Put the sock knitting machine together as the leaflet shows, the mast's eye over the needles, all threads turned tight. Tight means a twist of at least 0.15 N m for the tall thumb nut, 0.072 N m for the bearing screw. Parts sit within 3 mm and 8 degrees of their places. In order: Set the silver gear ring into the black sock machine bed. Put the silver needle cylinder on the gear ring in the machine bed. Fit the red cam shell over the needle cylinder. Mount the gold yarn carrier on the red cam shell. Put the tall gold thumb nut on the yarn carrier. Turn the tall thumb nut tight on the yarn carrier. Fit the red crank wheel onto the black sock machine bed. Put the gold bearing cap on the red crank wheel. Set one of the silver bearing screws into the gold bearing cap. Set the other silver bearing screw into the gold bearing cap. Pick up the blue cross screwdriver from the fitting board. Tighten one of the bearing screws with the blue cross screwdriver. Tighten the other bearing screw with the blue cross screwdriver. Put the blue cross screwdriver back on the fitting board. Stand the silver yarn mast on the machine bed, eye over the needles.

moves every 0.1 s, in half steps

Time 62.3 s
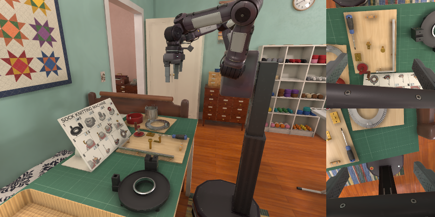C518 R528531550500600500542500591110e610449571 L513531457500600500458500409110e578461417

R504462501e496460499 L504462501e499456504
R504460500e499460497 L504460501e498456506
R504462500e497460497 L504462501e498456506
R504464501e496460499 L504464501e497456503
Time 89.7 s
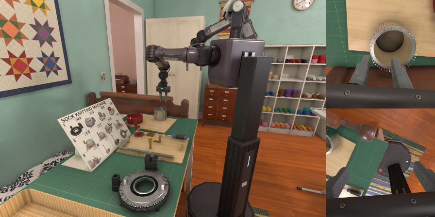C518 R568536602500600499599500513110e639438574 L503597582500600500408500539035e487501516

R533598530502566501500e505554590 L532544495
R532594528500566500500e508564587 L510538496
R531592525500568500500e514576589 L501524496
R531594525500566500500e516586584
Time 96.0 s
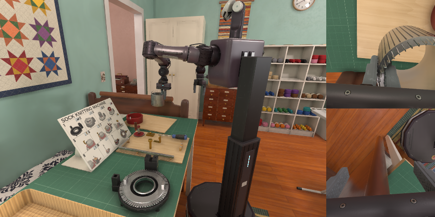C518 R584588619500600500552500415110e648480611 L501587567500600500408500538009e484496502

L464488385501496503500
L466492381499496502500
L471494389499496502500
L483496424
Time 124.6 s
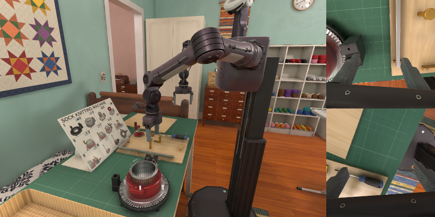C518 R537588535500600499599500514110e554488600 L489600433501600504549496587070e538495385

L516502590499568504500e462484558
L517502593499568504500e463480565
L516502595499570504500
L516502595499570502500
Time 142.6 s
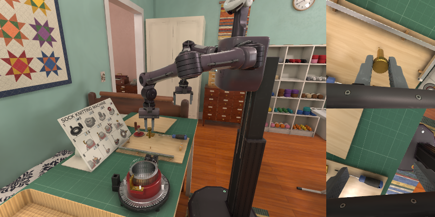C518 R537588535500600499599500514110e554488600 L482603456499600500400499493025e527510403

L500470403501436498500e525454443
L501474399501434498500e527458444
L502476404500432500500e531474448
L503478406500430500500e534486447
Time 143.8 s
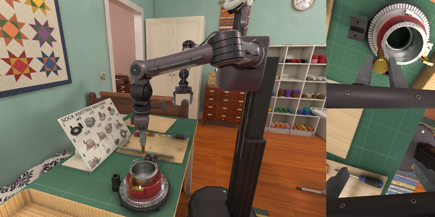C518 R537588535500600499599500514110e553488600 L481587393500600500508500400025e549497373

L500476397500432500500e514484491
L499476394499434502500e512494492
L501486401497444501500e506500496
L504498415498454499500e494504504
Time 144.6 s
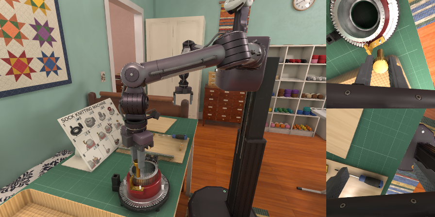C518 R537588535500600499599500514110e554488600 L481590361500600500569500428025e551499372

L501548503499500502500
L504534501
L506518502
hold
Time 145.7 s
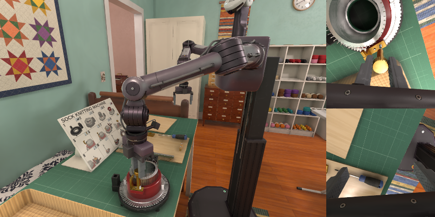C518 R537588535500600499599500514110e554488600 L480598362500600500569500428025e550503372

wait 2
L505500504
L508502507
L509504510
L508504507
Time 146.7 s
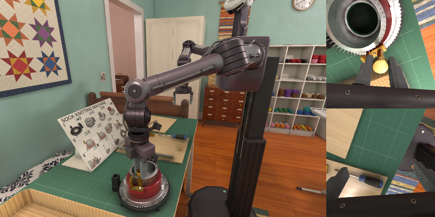C518 R537588535500600499599500514110e554488600 L482600363500600500569500428025e551504372

L504510501
L503510503501500498500
L503506503
hold
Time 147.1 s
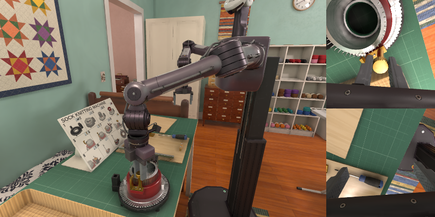C518 R537588535500600500599500514110e554488600 L482602363500600500569500428025e550504372

hold
hold
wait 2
L503500503500508500500
L503500503500548500500
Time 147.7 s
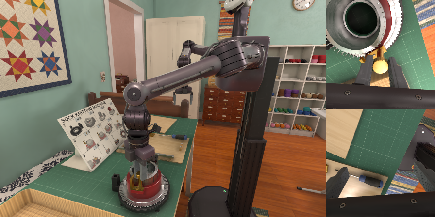C518 R537588535500600499599500514110e554488600 L482602363500600500568500427025e550504372

L503500503500590500500e489486506
L503500503500610500500
L502500505502614501500
L502500505502614501500e495502502
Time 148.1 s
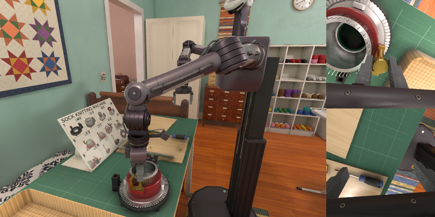C518 R537588535500600500599500514110e554488600 L482602363500600500498500400025e549502373

L502500507500614500500
L504500506502614501500
L503500508502614501500e497504503
L503500508500614500500
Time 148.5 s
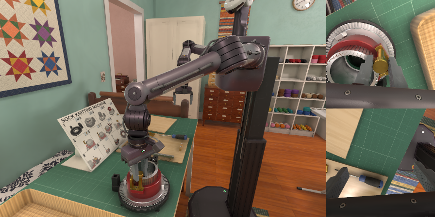C518 R537588535500600500599500514110e554488600 L482602363500600500422500437025e550502373

L504500506500614500500e495502502
L505500509500614500500
L505500509500612500500e494498504
L505500509500614500500e494500504
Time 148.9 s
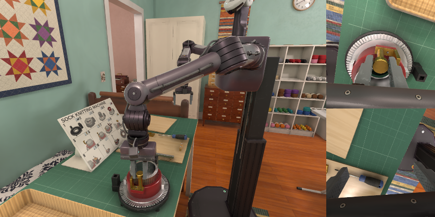C518 R537588535500600500599500514110e554488600 L481602362500600500402500519025e550502373

L507500509501614498500e493504508
L508500507501614498500e491500505
L508500507501614498500e492504503
L506500507501614498500
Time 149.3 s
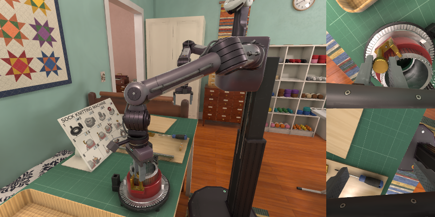C518 R537588535500600500599500514110e554488600 L481602363500600500442500582025e550503373

L506500507501612498500e491500507
Re498492495 L507500505500612500500e491498507
L507500505500614500500e495502502
L505500504500614500500e494502504
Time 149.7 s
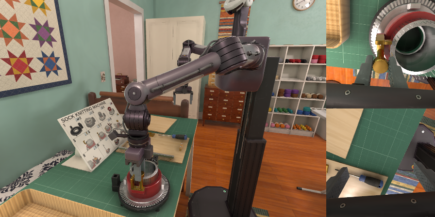C518 R537588535500600499599500514110e554487600 L481602363500600500536500593025e550502373

L506500502500614500500
L506500502500614500500
L504500501500604500500
L504500501500564500500
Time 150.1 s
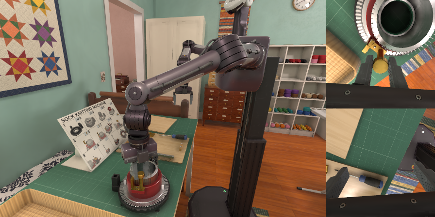C518 R537588535500600499599500514110e554488600 L482602363500600500593500536025e549501373

hold
L502500501
L502500501500500500500
hold
L502500501500500500510
L502500501500500500508
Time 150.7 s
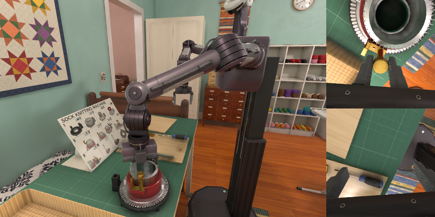C518 R537588535500600499599500514110e554488600 L482602363500600500597500526025e549500373

hold
hold
L504502501500492500500
L503502503500452500500
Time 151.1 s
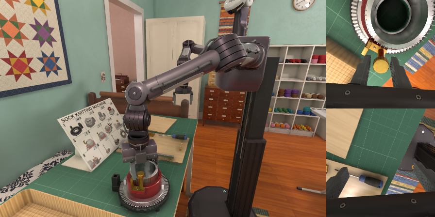C518 R537588535500600499599500514110e553488600 L482603363500600500594500533033e549500373

L503500503500408500500
L504498501498390499500
L504500501500388500500
L503500503500388500500
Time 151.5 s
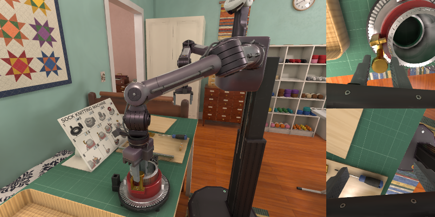C518 R537588535500600499599500514110e554488600 L482603363500600500539500592033e550504372

L504500501500388500500
L503500503500388500500
L503500503500388500500
L502500501498386499500
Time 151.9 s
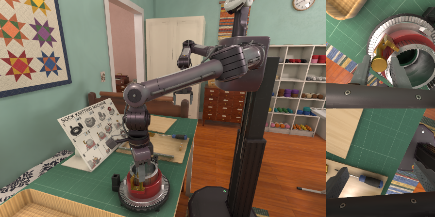C518 R537588535500600499599500514110e554488600 L482602363500600500455500589033e551508372

L504500501498386499500
L503500503500388500500e494504504
L503500503500388500500
L501500503500388500500
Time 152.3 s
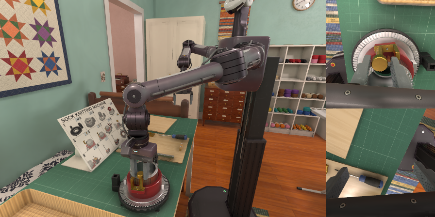C518 R537588535500600499599500514110e554488600 L482602363500600500403500523033e551510372

L504502501500386500500
L504500501500386500500
L504500501498388499500
L503500503498388499500
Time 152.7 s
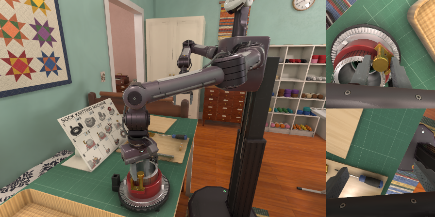C518 R537588535500600499599500514110e554488600 L482603363500600500420500441033e552513372

L503500503500388500500e496498505
L501500503500388500500
L501500503500386500500e493496506
L504500501500386500500
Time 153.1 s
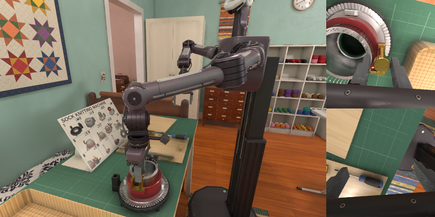C518 R537588535500600499599500514110e553488600 L482603363500600500494500400033e552513372

L504498501500388500500e497498503
L506500502500388500500e495494502
L501500503500394500500
L503500503500434500500
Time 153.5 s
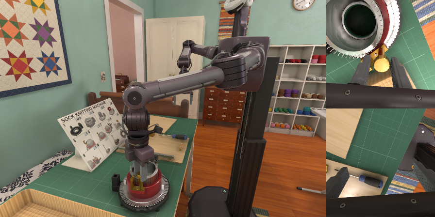C518 R537588535500600499599500514110e554488600 L482603363500600500567500426033e552513372

hold
hold
hold
L502500501500500500467
hold
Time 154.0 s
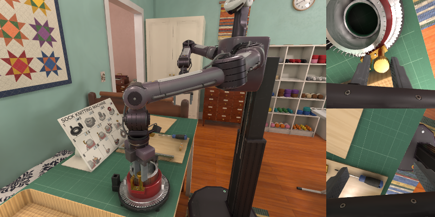C518 R537588535500600499599500514110e554488600 L482603363500600500570500428033e552513372

L503500503
hold
hold
hold
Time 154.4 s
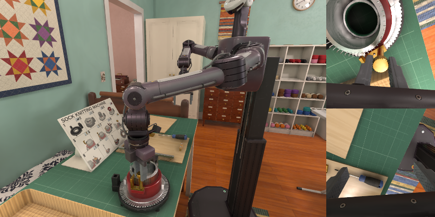C518 R537588535500600500599500514110e554488600 L482603363500600500570500428025e552513372

L503500503499526502500
L503500503499572502500
L503500503500604500500
L502500505500612500500
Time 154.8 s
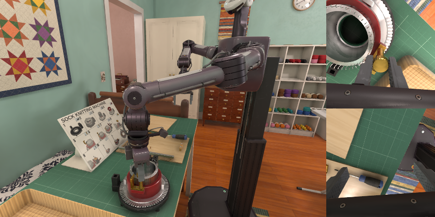C518 R537588535500600499599500514110e554488600 L482603363500600500519500402025e552513372

L502500505500614500500e489482506
L503500503500612500500
L503500503500614500500
L503500503500614500500
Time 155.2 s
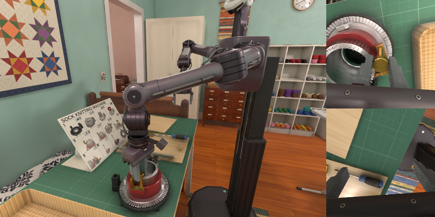C518 R537588535500600500599500514110e554488600 L482603363500600500437500422025e551510372

L503500503500612500500
L503500503500612500500
L503500503500614500500e491480507
L502500505500614500500
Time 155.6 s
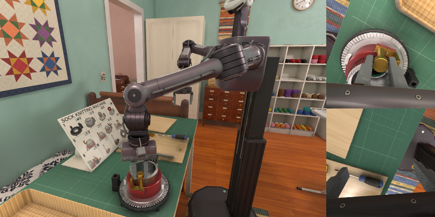C518 R537588535500600500599500514110e554488600 L482603363500600500400500498025e551507372

L502500505500614500500
L503500503500612500500
L503500503500612500500
L503500503500614500500
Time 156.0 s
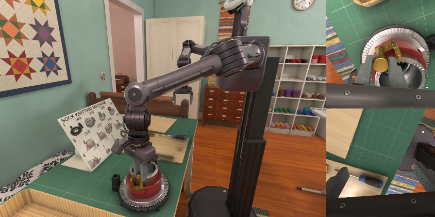C518 R537588535500600500599500514110e554488600 L482603363500600500434500575025e550504372

L503500503500614500500
L503500503500612500500
L503500503500612500500e493498506
L503500503500614500500e497506503
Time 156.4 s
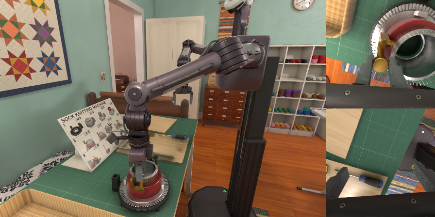C518 R537588535500600500599500514110e553487600 L482603363500600500515500599025e550502373

L503500503500614500500
L503500503500612500500e494500504
L502502505500612500500
L503502503500614500500
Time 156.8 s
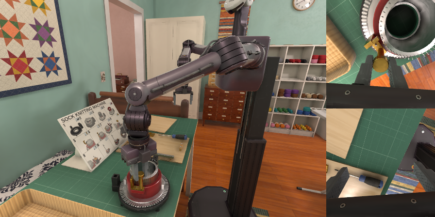C518 R537588535500600499599500514110e554488600 L482603363500600500585500553025e549502373

L503502503500588500500
L503500503500540500500
hold
L503500503500500500500
hold
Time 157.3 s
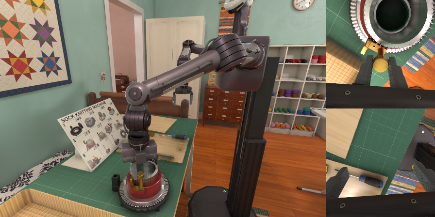C518 R537588535500600500599500514110e553487600 L482603363500600500597500526025e549500373

L503500503500500500510
L503500503500500500508
hold
hold
L503500503
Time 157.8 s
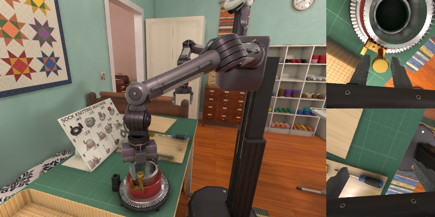C518 R537588535500600499599500514110e554487600 L482603363500600500597500526035e549500373

hold
L504502501500474500500
L502502501500428500500
L502500501500396500500
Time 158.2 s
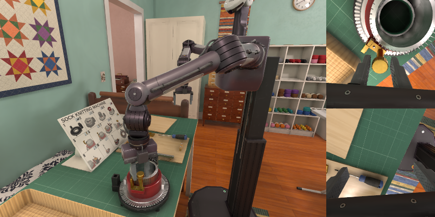C518 R537588535500600499599500514110e553487600 L482603363500600500587500550033e549502373

L504500501500388500500
L504500501500388500500
L504500501500388500500
L503500503500386500500
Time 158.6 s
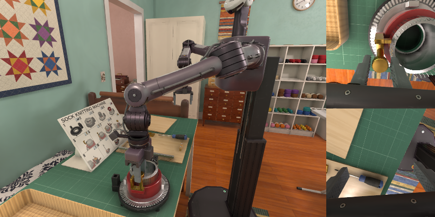C518 R537588535500600499599500514110e553487600 L482603363500600500529500596033e550506372

L503500503498386499500
L502500501498388499500
L501500503500388500500e498508506
L503500503500386500500
